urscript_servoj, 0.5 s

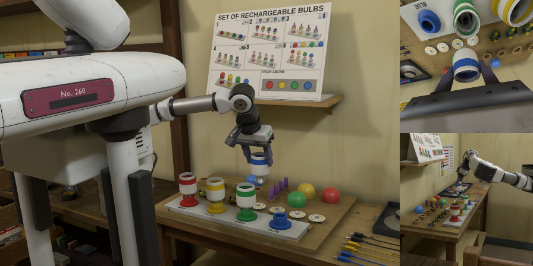R joints -51 103 74 120 93 90 109, 717 -78 1001, 40 0 -91, 0 100 0, 57. Torso joints 580. Base. Camera -325 -634 1378, 78 58 -23, 58 -81 -6
servoj([-0.8895, 1.7926, 1.2888, 2.0975, 1.6314, 1.5642, 1.9014])
rq_move(122)
set_torso([0.580])
set_base([0.000, 0.000, 0.0000])

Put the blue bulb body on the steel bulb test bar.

servoj([-0.6945, 1.8187, 1.3771, 2.2090, 1.6703, 1.5612, 1.5990])
rq_move(129)
set_base([0.000, 0.000, -0.0005])
